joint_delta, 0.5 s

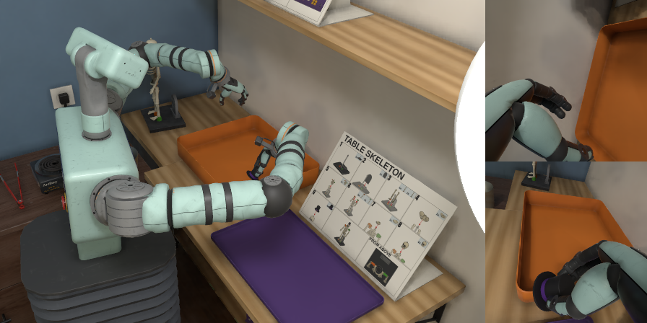R joints 89 35 -76 78 -80 71 157, 462 42 181, -47 4 -88, 38 91 -16, 23, tips 12 22 104, 17 58 105, 3 58 105. L joints 76 79 -52 122 101 -116 82, 473 302 280, -1 42 -91, -99 10 5, 50, tips 13 -8 105, 18 -71 106, 4 -70 106. Torso joints 293. Base. Camera -21 -1072 1059, 30 76 -57, 94 -35 2

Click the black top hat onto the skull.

R500500500501500499501485t501515496i500489497m500494498 L625336371545558352564497t500498500i500502500m500501499 B500500500
